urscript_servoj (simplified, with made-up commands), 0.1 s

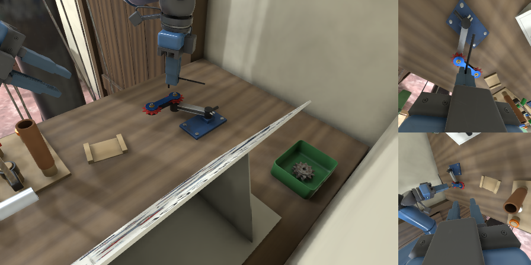R joints 8 -8 122 50 -109 10, 380 -96 1035, 4 72 -69, 5 -69 -72, 26. L joints -7 -8 118 5 -108 41, 374 160 943, 0 -8 -100, 54 -84 7, 3. Torso joints 797. Base. Camera 808 -184 1276, -51 53 -68, 68 73 6
right: servoj([0.1412, -0.1375, 2.1206, 0.8673, -1.9066, 0.1677])
right: rq_move(184)
left: servoj([-0.1247, -0.1472, 2.0528, 0.0878, -1.8905, 0.7232])
left: rq_move(246)
set_torso([0.797])
set_base([0.000, 0.000, 0.0000])

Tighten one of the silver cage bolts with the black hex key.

right: servoj([0.1421, -0.1366, 2.1202, 0.8674, -1.9092, 0.1676])
left: servoj([-0.1259, -0.1451, 2.0206, 0.0057, -1.8800, 0.7593])
left: rq_move(255)
set_base([0.000, 0.000, 0.0002])
